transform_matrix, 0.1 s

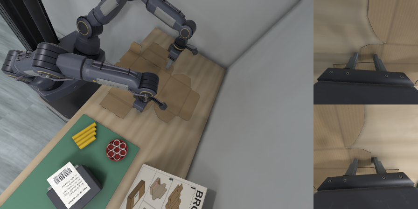R 591 -2 807, -1 10 -99, 11 -99 -10, 48. L 556 321 808, 1 -11 -99, 11 -99 11, 48. Base. Camera 688 -296 1461, -6 47 -88, 80 55 24
right matrix: 0.993 0.114 -0.013 0.591 0.115 -0.988 0.100 -0.002 -0.001 -0.101 -0.995 0.807; gripper: 0.048
left matrix: 0.994 0.108 0.009 0.556 0.108 -0.988 -0.109 0.321 -0.003 0.110 -0.994 0.808; gripper: 0.048
base: 0.000 0.000 0.000

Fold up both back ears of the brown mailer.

right matrix: 0.993 0.114 -0.012 0.590 0.114 -0.988 0.101 0.004 0.000 -0.102 -0.995 0.802
left matrix: 0.994 0.108 0.010 0.557 0.108 -0.988 -0.109 0.315 -0.002 0.109 -0.994 0.803
